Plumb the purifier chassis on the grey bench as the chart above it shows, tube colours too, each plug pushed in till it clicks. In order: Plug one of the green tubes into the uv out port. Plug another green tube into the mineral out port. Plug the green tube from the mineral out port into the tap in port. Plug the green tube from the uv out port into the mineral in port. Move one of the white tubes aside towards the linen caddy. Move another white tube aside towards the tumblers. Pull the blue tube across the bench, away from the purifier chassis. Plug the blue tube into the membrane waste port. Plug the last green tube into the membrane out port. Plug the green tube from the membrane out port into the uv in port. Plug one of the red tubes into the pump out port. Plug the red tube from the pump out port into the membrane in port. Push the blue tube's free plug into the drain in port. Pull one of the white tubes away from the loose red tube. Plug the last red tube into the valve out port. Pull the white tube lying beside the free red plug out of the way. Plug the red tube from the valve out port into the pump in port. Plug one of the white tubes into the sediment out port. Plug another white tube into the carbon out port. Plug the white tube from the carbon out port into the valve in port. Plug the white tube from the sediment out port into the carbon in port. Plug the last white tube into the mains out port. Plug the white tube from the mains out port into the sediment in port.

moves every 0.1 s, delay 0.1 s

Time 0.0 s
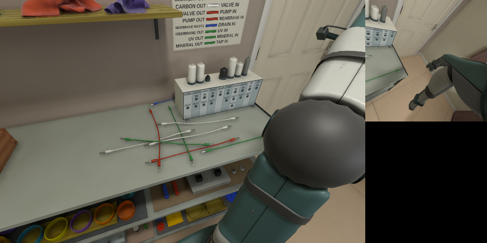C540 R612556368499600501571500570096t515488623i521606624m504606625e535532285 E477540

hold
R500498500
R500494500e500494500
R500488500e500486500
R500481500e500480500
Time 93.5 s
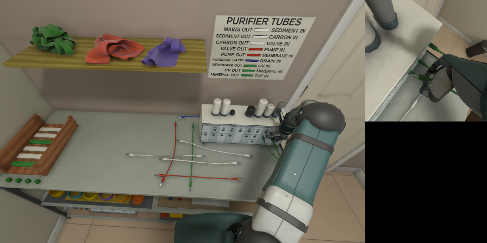C548 R623692394449583521585553497001t516536605i518558608m506545562e586576325 E502548

hold
hold
hold
hold
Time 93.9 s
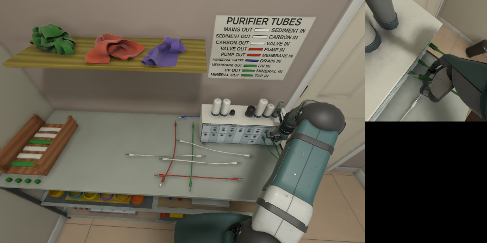C548 R623692394449583521585553497000t516536605i519558608m506545562e586576325 E502548

R500499496
R501499492
R501499492t505520487i503481488
R501499495t505516491i503485491m500500499
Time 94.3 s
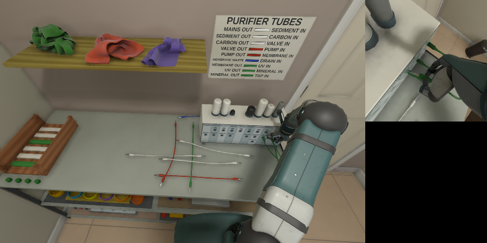C548 R623691392449584521585552497000t517537605i519558608m506545562e586575324 E502548

Rt504512494i502488494
Rt502509496i501490495
hold
Ri500489493m500500501
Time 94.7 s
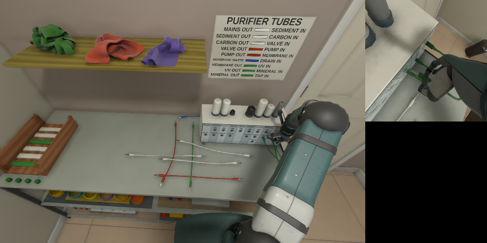C548 R624691391449584521585552497001t520536605i519558609m506545561e586574323 E502548

hold
hold
hold
hold
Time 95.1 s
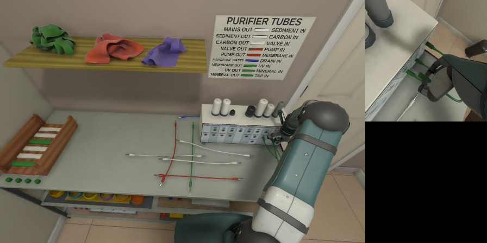C548 R624691391449584521585552497001t520536605i518558609m506545562e586574323 E502548

hold
R497499501500499500500
R494498502
R495499502500499500500
hold
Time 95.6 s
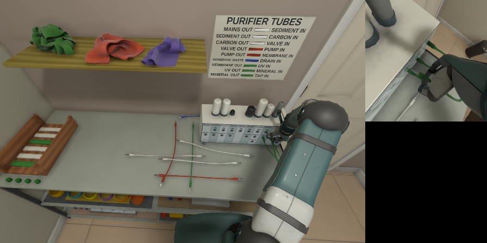C548 R622691392449584521585552498001t520536605i518558609m506545562e586574324 E502548

R500500501
R500500502
R500500503
R500500505500499500500
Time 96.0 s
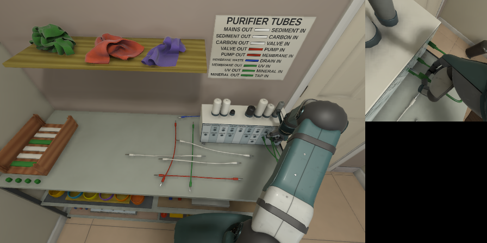C548 R622691392449584520585552498001t520536605i518558609m506545562e586574324 E502548

R500500505
R500501504
R500501503
hold
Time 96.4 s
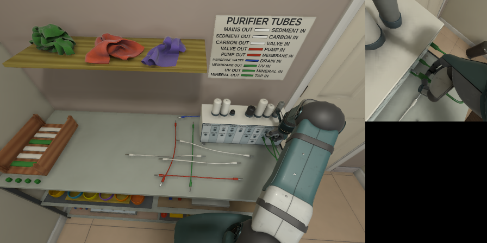C548 R622691394449584520585552499001t520536605i518558609m506545562e586575325 E502548

hold
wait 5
Rt500509496i502489493
R499501500502501499500
R498503502508504496500
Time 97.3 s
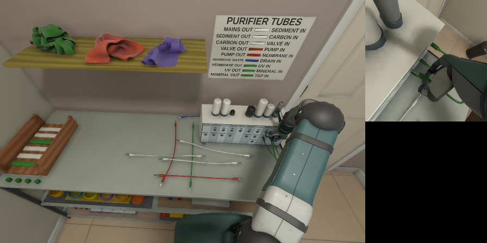C548 R622691394449584520585552499001t519536605i518558609m506545562e586575325 E502548

R497504505512506494500
R498502508511505495500
R500501509507503497500t500506498i501493496
R500501506t500501500i500499500
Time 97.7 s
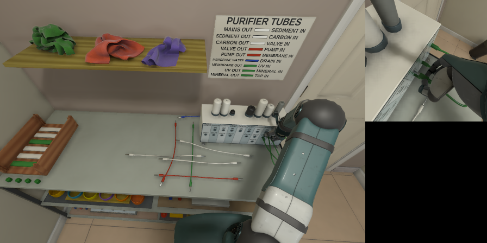C548 R621692397456583535589546500001t518536605i518558609m506545562e584573325 E502548

R500500503t501498500i500501500
Rt501496501i500503500
R501499500t500494501i499507499m500499502
R503499500t499493501i499506498m500499506
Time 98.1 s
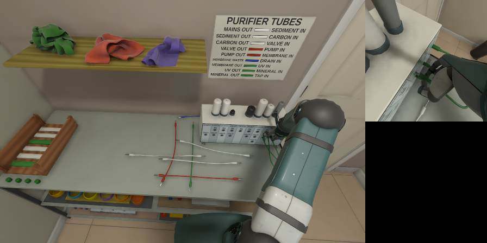C548 R621692398457583537589546500005t519533606i518561609m506545562e584573325 E502548

R503498497499501501500t499497500
R502499492498504502500i500500499m500500506
R500500490498505503500t499502499m500499507
R498503494t500505498i501495499m500499504
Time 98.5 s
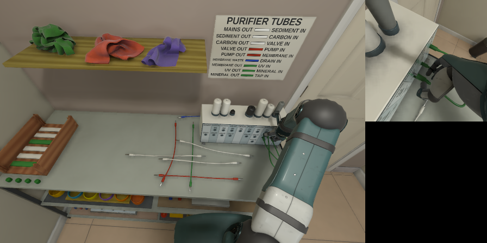C548 R622692396457582537588548496011t518528607i517566607m506544569e584573324 E502548

R497504498t500501499i500499500m500500504
Rt501505499i501496499m500501500
Rt500499500i500499500m500500501
Rt500503499i501496499m500500499
Rt500502501i500496501m500500501
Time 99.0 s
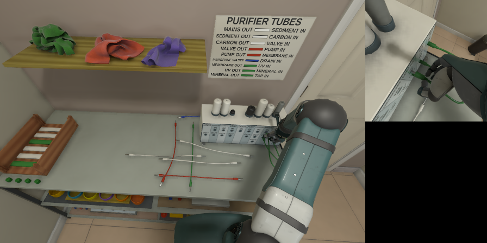C548 R621693395457582537587548495005t518533605i518562607m506544573e584573324 E502548

hold
Rt500502501i500496501
Rt500503500i501496500
Rt500503500i501495500
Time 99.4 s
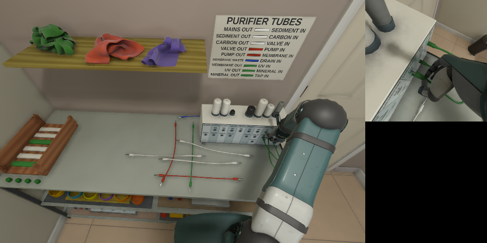C548 R621693395456582537587548495001t518534606i518558608m506544574e584573324 E502548

Rt500498500i501495500
Rt501506497i501493497m500500499
Rt502515491i503486490m500500497
Rt503521487i504482486
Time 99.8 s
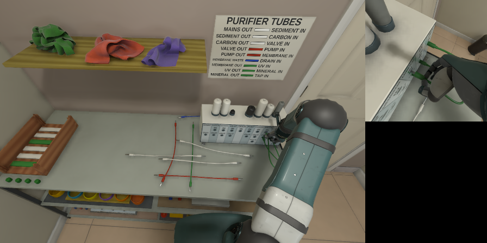C548 R621693395456582537587548495000t518534606i519554608m506544574e584573324 E502548

Rt502518490i503485489m500500497
Rt502514493i503488492m500500497
Rt502515492i503486491m500500497
Rt502518490i504484489m500500497
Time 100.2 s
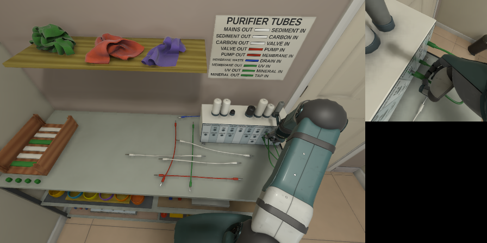C548 R621693395456582537587548495000t518537605i519554607m507544570e584572324 E502548

Rt502520488i504482487m500500497
R500500502t503522486i505480485m500500497
R501500504m500500497
R501500507m500500497
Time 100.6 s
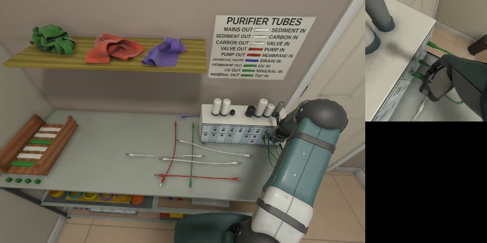C548 R621693395456582537587548495000t518538606i519554608m507544566e584573324 E502548

R501499509m500501498
R501499510500500500500
R502499512
R501500510
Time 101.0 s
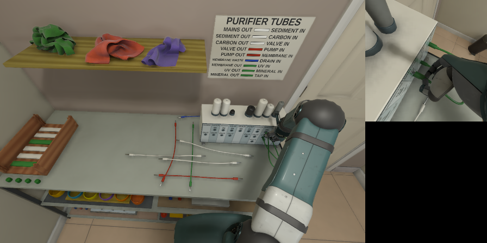C548 R621693397456582537587549495000t518538606i519554608m507545563e584574325 E502548

R501499509500500500500
R501499508
R501499509
R501499510
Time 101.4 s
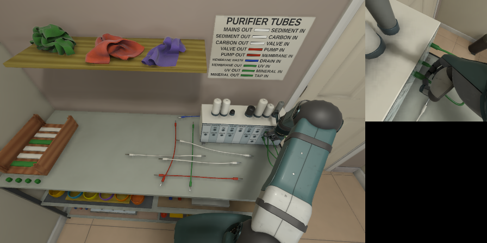C548 R622693399456582536587549494000t517538606i519554608m507545563e584575326 E502548

hold
hold
R501500505t503520487i504481486
R501499501t502511493i502490493m500499503
R501500501500500500500t501498499i500504499m500500506
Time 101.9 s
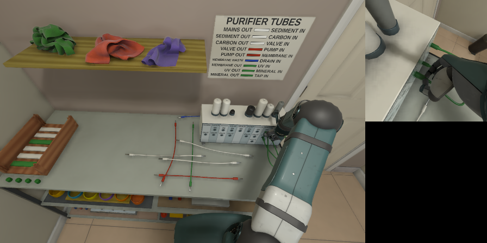C548 R622693399456582537587549494000t517538606i519554608m507545563e584575326 E502548

R501498501t500491502i498511500m500499510
R504489498500501500500t499490503i497512501
R503481493t500491503i498509501
R487478489502497498500t500497499i500503500
